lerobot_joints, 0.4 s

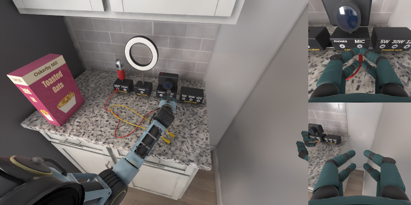R joints -11 35 22 139 -127 58 -97, 497 -283 221, 89 31 -32, 35 -93 7, 18, tips 19 -17 131, 19 17 131, -19 17 131, -19 -17 131. L joints 14 -4 -12 94 -31 -48 121, 654 191 59, 90 19 -40, 21 -98 0, 0, tips 18 5 131, 19 -7 132, -19 -6 131, -19 12 131. Torso joints 763. Base. Camera 128 34 554, 66 32 -68, 43 -90 0
{"right_j1.pos": -11.0, "right_j2.pos": 34.7, "right_j3.pos": 22.4, "right_j4.pos": 138.6, "right_j5.pos": -127.5, "right_j6.pos": 57.7, "right_j7.pos": -97.1, "right_grip.pos": 16, "right_thumb_x.pos": 18.6, "right_thumb_y.pos": -17.0, "right_thumb_z.pos": 131.1, "right_index_x.pos": 18.6, "right_index_y.pos": 16.8, "right_index_z.pos": 131.2, "right_middle_x.pos": -18.6, "right_middle_y.pos": 16.8, "right_middle_z.pos": 131.2, "right_ring_x.pos": -18.6, "right_ring_y.pos": -16.8, "right_ring_z.pos": 131.2, "left_j1.pos": 14.1, "left_j2.pos": -4.1, "left_j3.pos": -11.6, "left_j4.pos": 93.7, "left_j5.pos": -31.4, "left_j6.pos": -48.0, "left_j7.pos": 121.3, "left_grip.pos": 0, "left_thumb_x.pos": 18.4, "left_thumb_y.pos": 5.3, "left_thumb_z.pos": 131.3, "left_index_x.pos": 18.6, "left_index_y.pos": -6.7, "left_index_z.pos": 131.6, "left_middle_x.pos": -18.6, "left_middle_y.pos": -6.4, "left_middle_z.pos": 131.3, "left_ring_x.pos": -18.6, "left_ring_y.pos": 12.3, "left_ring_z.pos": 131.3, "t1.pos": 763.2, "forward.pos": 0.0, "left.pos": 0.0, "turn_left.pos": 0.0}

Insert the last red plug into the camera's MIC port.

{"right_j1.pos": -11.0, "right_j2.pos": 34.7, "right_j3.pos": 22.4, "right_j4.pos": 138.6, "right_j5.pos": -127.5, "right_j6.pos": 57.7, "right_j7.pos": -97.2, "right_grip.pos": 16, "right_thumb_x.pos": 18.6, "right_thumb_y.pos": -17.4, "right_thumb_z.pos": 131.2, "right_index_x.pos": 18.6, "right_index_y.pos": 17.2, "right_index_z.pos": 131.3, "right_middle_x.pos": -18.6, "right_middle_y.pos": 17.2, "right_middle_z.pos": 131.3, "right_ring_x.pos": -18.6, "right_ring_y.pos": -17.1, "right_ring_z.pos": 131.3, "left_j1.pos": 15.5, "left_j2.pos": -4.3, "left_j3.pos": -11.1, "left_j4.pos": 91.9, "left_j5.pos": -31.8, "left_j6.pos": -47.8, "left_j7.pos": 121.6, "left_grip.pos": 0, "left_thumb_x.pos": 18.4, "left_thumb_y.pos": 1.5, "left_thumb_z.pos": 129.5, "left_index_x.pos": 18.6, "left_index_y.pos": -0.2, "left_index_z.pos": 128.8, "left_middle_x.pos": -18.6, "left_middle_y.pos": -0.8, "left_middle_z.pos": 129.0, "left_ring_x.pos": -18.6, "left_ring_y.pos": 5.3, "left_ring_z.pos": 129.4, "t1.pos": 763.2, "forward.pos": 0.0, "left.pos": 0.0, "turn_left.pos": 0.0}
